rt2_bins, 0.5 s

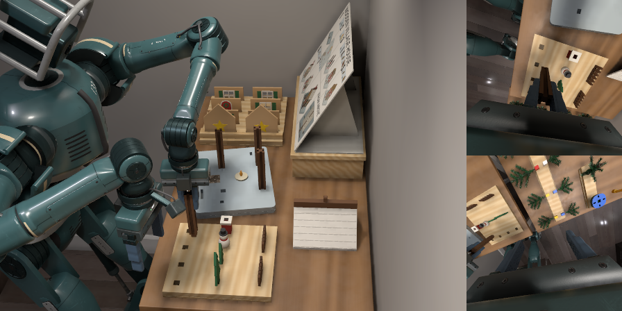R 423 -322 328, 0 0 -100, 0 -100 0, 84. L 372 -15 166, 0 0 -100, 97 26 0, 19. Base. Camera 902 -1099 1202, -28 75 -60, 95 31 -6

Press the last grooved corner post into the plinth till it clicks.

0 128 128 128 128 128 128 60 128 212 130 128 129 139 254 128 128 128
